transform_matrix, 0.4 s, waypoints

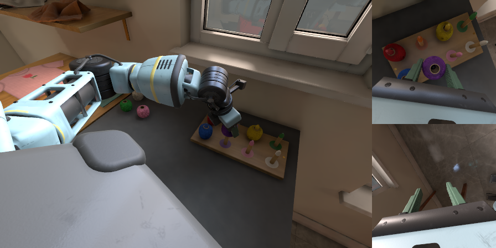R 312 -376 655, 48 0 -87, -87 1 -48, 60. L 562 228 852, 40 -16 -90, -34 -94 1, 53. Base. Head 46 46. Camera 186 58 1264, 49 50 -72, 72 -70 0
right matrix: -0.008 -0.875 0.485 0.312 -1.000 0.012 0.004 -0.376 -0.009 -0.484 -0.875 0.655; gripper: 0.060
left matrix: 0.847 -0.345 0.404 0.562 -0.306 -0.939 -0.159 0.228 0.434 0.011 -0.901 0.852; gripper: 0.053
base: 0.000 0.000 0.000
head: 0.799 0.799

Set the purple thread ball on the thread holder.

left matrix: 0.847 -0.344 0.404 0.561 -0.306 -0.939 -0.159 0.228 0.434 0.011 -0.901 0.842; gripper: 0.051
